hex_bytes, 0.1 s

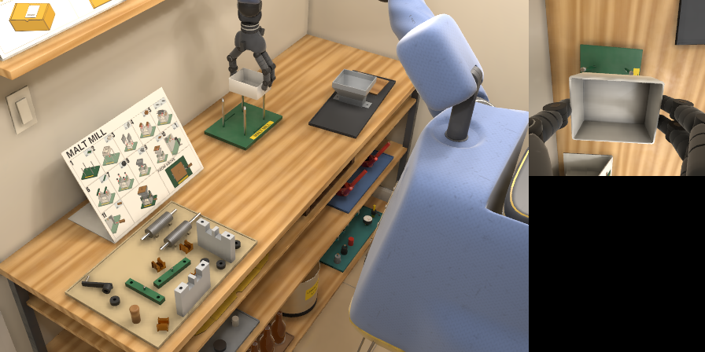R -39 1093 1898, 1 100 -1, 84 -1 -54, 113, tips 0 -71 177, 15 65 178, -15 65 178. Base. Camera 1297, 0 63 78, 100 -1 0

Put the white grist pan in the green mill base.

7CF7CA8218007FF80E5A7800800800800800800800800800800800800
